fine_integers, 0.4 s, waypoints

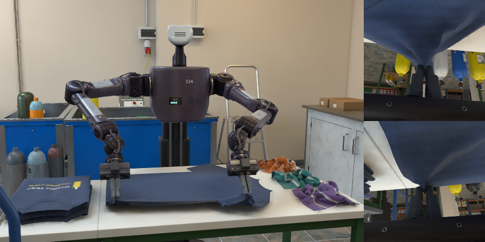R 617 -333 864, 70 0 -71, 0 100 0, 5. L 712 134 881, 66 0 -75, 0 100 0, 4. Base. Camera 1970 -337 1349, -97 18 -16, 18 98 0
61746,-33270,86413,19,23599,2,528,71248,13362,88091,-11,24225,-21,411,0,0,0

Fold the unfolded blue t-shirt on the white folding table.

60394,-32946,87711,30,23122,2,631,67826,13464,91496,-7,23564,-12,549,8,1,1
